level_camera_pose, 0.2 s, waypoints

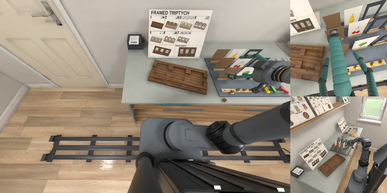R 551 437 417, 0 65 76, 87 -37 32, 113. Base. Camera 565, 0 89 47, 100 0 0
R638609354500565576587463532113 B500500500

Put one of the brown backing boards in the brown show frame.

R638611356500564577587461532113
